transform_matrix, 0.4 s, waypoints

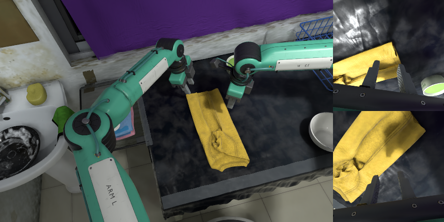R 596 -99 860, 0 1 -100, 79 -61 0, 36. L 716 24 841, -7 -32 -95, 82 -56 13, 36. Base. Camera 205 209 1536, 52 -9 -85, -25 -97 -6
right matrix: 0.614 0.790 0.005 0.596 0.789 -0.614 0.012 -0.099 0.013 -0.004 -1.000 0.860; gripper: 0.036
left matrix: 0.571 0.818 -0.068 0.716 0.765 -0.560 -0.317 0.024 -0.298 0.129 -0.946 0.841; gripper: 0.036
base: 0.000 0.000 0.000

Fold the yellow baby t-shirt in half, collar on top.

right matrix: 0.441 0.897 -0.028 0.637 0.895 -0.438 0.086 -0.103 0.065 -0.063 -0.996 0.854
left matrix: 0.372 0.925 -0.080 0.720 0.886 -0.380 -0.264 0.026 -0.275 0.028 -0.961 0.833; gripper: 0.039
